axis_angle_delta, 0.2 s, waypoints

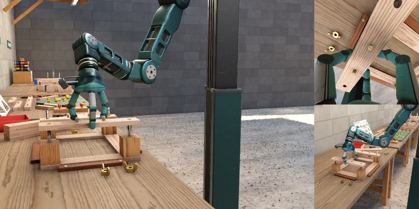R 361 364 127, 0 0 -100, 31 -95 0, 64, tips 0 -47 153, 32 19 151, -33 19 152. Base. Camera 173 1365 306, -2 -99 -13, -100 2 0

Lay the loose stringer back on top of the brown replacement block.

position: 0.0 0.0 -2.4; rotation: 0.91 -0.41 -0.06 0.1; gripper: 5.0; thumb: 0.0 1.6 -0.3; index: -0.4 -1.1 -0.3; middle: 0.3 -1.1 -0.2
base: 0.0 0.0 0.0
